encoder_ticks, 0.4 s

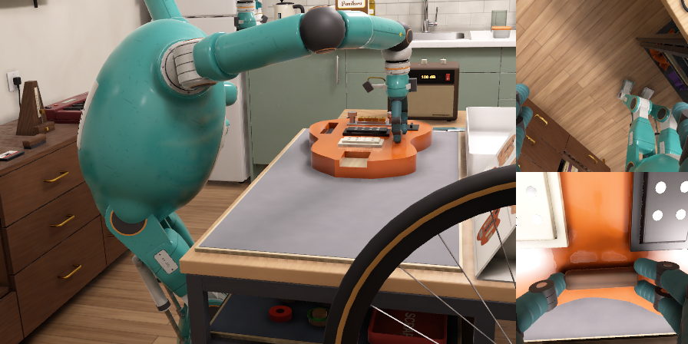R joints 116 71 -92 93 103 -78 -20, 552 -250 931, 4 1 -100, 42 91 3, 61, tips 0 -41 145, 12 37 147, -12 38 147. L joints 74 139 -48 122 -54 84 -57, 289 452 1055, 0 0 -100, 34 -94 0, 126, tips 0 75 145, 12 -74 147, -12 -74 147. Torso joints 420. Base. Camera -38 -1761 1324, 15 95 -29, 99 -17 -4
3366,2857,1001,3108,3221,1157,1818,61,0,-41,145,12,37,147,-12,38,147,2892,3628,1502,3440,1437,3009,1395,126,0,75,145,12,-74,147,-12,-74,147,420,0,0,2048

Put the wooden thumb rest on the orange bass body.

3355,2859,1007,3090,3241,1156,1793,47,0,-26,143,12,27,145,-12,27,146,2892,3628,1503,3440,1437,3009,1395,126,0,75,145,12,-74,147,-12,-74,147,420,0,0,2048
